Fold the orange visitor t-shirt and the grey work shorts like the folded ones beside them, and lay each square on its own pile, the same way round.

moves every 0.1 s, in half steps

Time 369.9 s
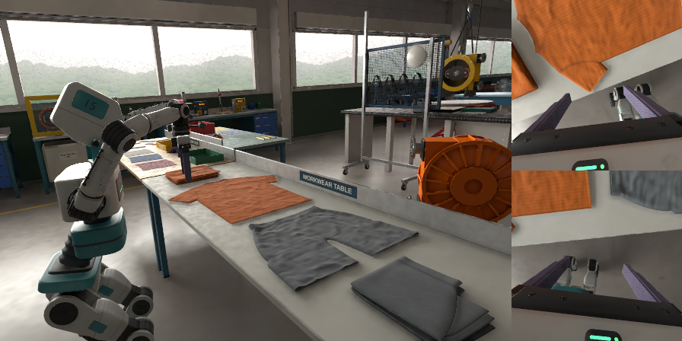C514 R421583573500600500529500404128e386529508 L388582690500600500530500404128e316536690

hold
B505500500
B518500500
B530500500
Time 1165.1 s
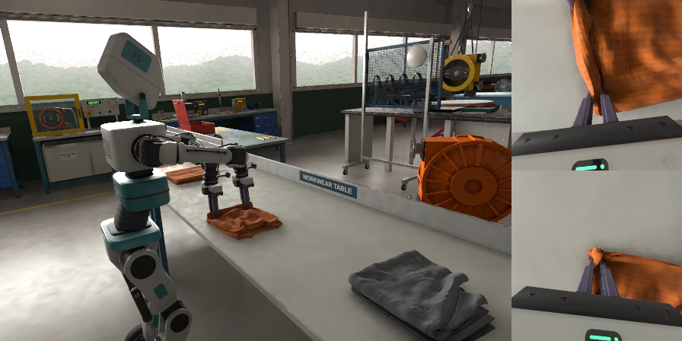C514 R477647640506600505557500418014e473562564 L439647613500600500556500417017e404563677

R505514495498500500493 L499514498500500500492
R505514495498500501493 L499514498500500500492
hold
hold
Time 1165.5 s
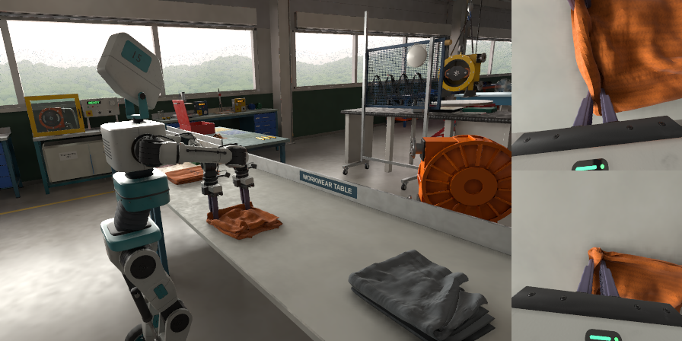C514 R477647640505600504557501418013e473562564 L439648613501600500556499417016e404563677

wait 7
R503510495 L499510498
R506504493 L499504498
R506496493 L499496498
R505486495 L499486496500498502500
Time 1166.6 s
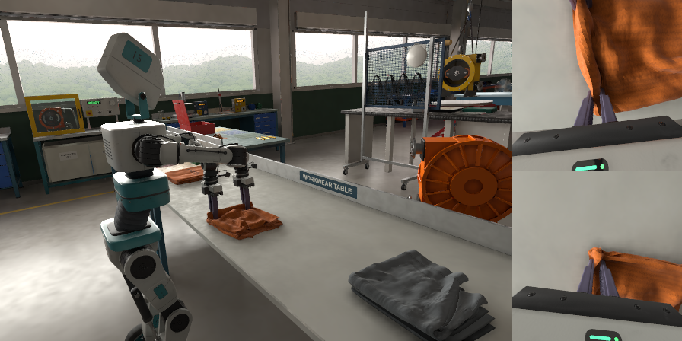C514 R478647639505600504557500418013e473562563 L439647613501600500556500417014e404563677

R505474497500500498500 L501474496
R503464497 L501464496
R503458497 L501460496500500502500
R502458499 L500458498
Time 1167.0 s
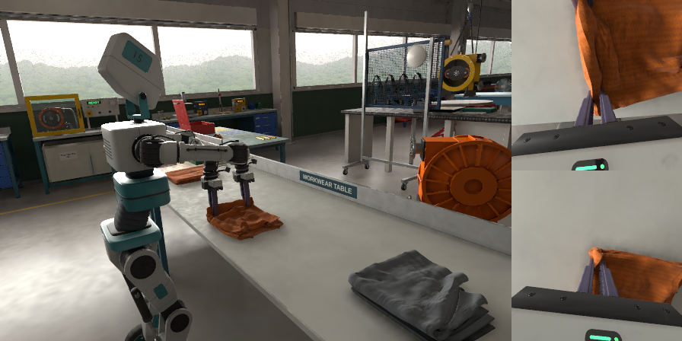C514 R478640638506600504557500418013e475558562 L440640612500600500557500418014e404559677

R503458497 L502458499501500502500
R503458497 L502458499
R503458497501500502500 L501458496501500502500
R503458497 L501458496503500503500
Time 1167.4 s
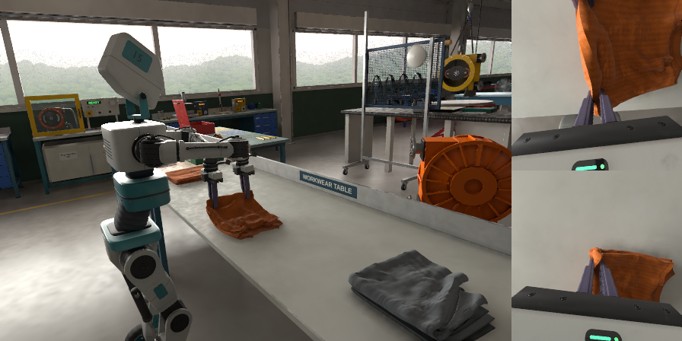C514 R479630638505600504557501418013e476554560 L440630612499600501557501418014e405555677

R503458497502500500500 L503458495e509470488
R501458496502500500500 L503458497
R503458497501500502500 L503458497501500502500
R502458499501500502500 L503458497
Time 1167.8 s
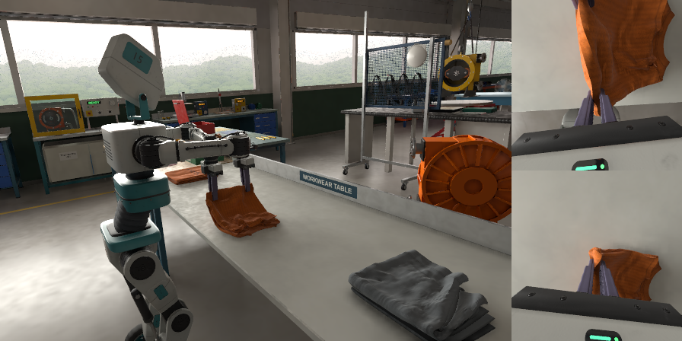C514 R479621637504600506557502418013e476550558 L441621611497600502557503418014e407549675

R503460497502500500500 L501460496503500503500
R501462496502500500500 L501462496
R503468497 L503470497
R502476499502500500500 L503476497
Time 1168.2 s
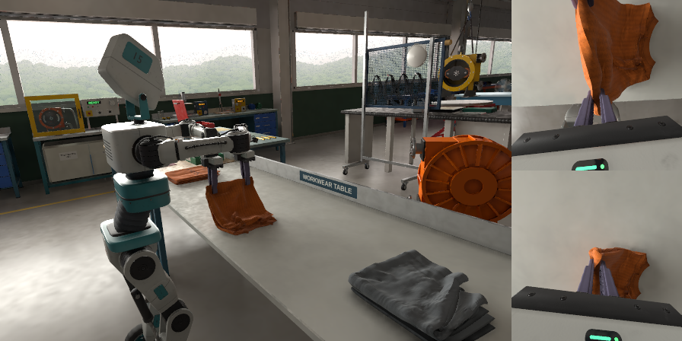C514 R480612636504600507557504418013e477546556 L441613610496600504557505418014e407545673

R500484500 L500484498
R500490500 L500490500502500500500
L500494500
R502498500
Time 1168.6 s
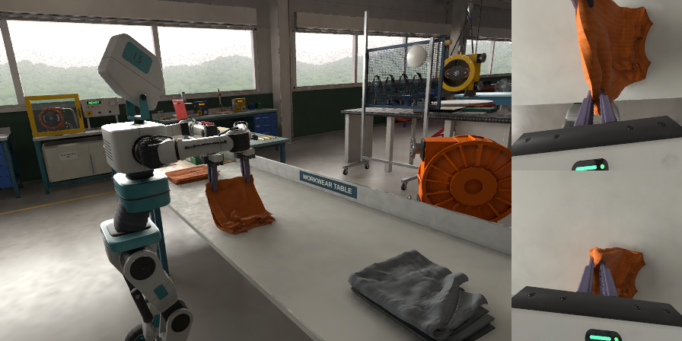C514 R480610636504600508556504418013e477545555 L442610610496600505557506418014e408543673

hold
R500500500
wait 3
R500502498
hold
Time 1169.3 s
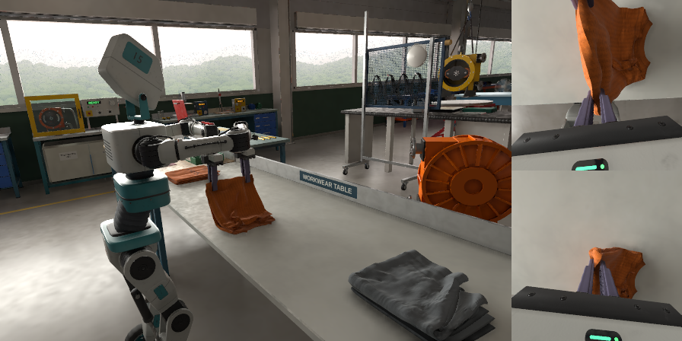C514 R480610636504600508556504418013e477545555 L442610610496600504557506418014e408543673

hold
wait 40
R500498500
R502496500 L500496498
R502492500501500502500 L500492498
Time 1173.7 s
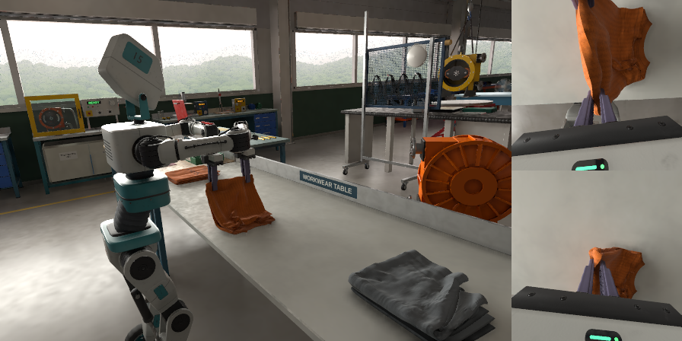C514 R480610636503600508556505418013e477545555 L442609610496600504557506418014e408543672

R500490500 L500490498
R502486499 L501488496501500502500
R502484499502498500500 L501484496
R503480497 L503482497
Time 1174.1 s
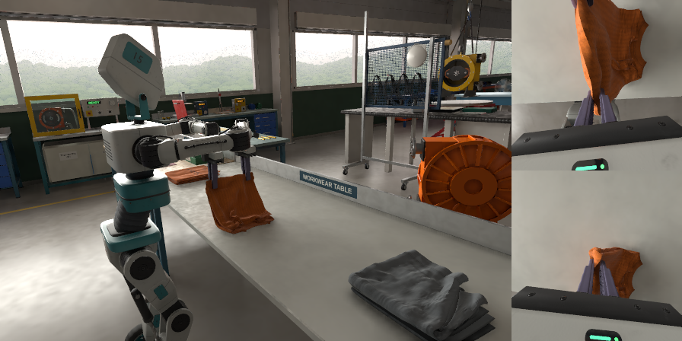C514 R481607635502600509557506418013e477544554 L442606609495600505557507418014e408542671

R501478496501500502500 L503478497504500501500
R500474498503500503500 L501474496
R503472497503500503500 L501472494503502503500
R503468497503500503500 L503470495
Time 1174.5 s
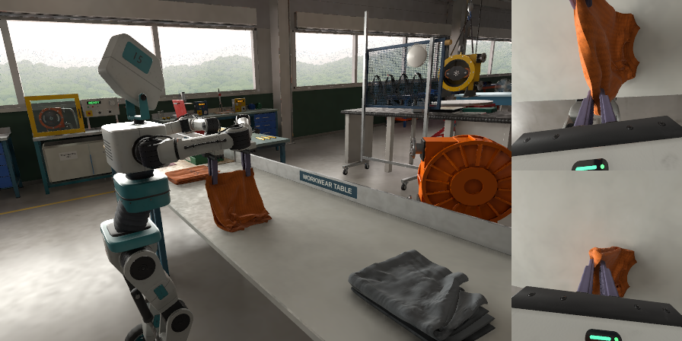C514 R481601634500599511557509418013e477542552 L443601608494600508556510418014e409539668

R505466497503500505500 L503468497503500503500
R505464497 L501464496503500503500
R503462497503498503500 L501462496504500501500e497462485
R500462498505500503500 L500464498504500501500e493450486
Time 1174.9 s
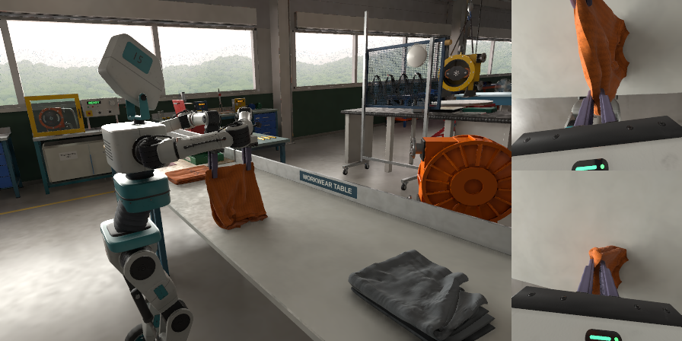C514 R482593634497599513557513419013e477539551 L443593607493599510556512418014e409533665

R500464498505500505500 L500464498503502503500e496460483
R502462499503500505500 L500462498505502505500e494462480
R502462499503502505500 L500462500505502503500e493456478
R500462498505502503500 L498462501505502503500e491454475
